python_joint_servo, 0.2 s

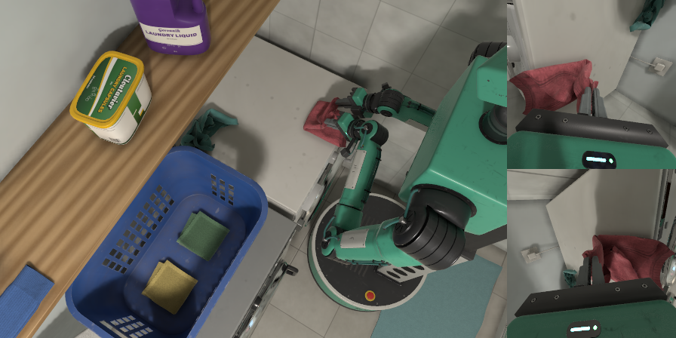R joints -30 4 -6 130 -8 -52 -80, 413 -238 103, 75 -2 -66, -66 0 -75, 4. L joints 17 4 -77 104 -27 -82 -17, 413 -143 106, 74 -19 -64, 65 -1 76, 4. Torso joints 841. Base. Camera 293 577 1403, 19 -31 -93, -87 -49 -2
right.servo_j([-0.518, 0.073, -0.098, 2.271, -0.136, -0.906, -1.393])
right.gripper.move(0.004)
left.servo_j([0.299, 0.061, -1.342, 1.813, -0.478, -1.424, -0.299])
left.gripper.move(0.004)
torso.move(0.841)
base.move(0.000, 0.000, 0.000)

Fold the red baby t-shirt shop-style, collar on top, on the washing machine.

right.servo_j([-0.588, 0.064, -0.095, 2.236, -0.171, -0.745, -1.370])
right.gripper.move(0.000)
left.servo_j([0.269, 0.077, -1.390, 1.785, -0.582, -1.388, -0.238])
left.gripper.move(0.000)
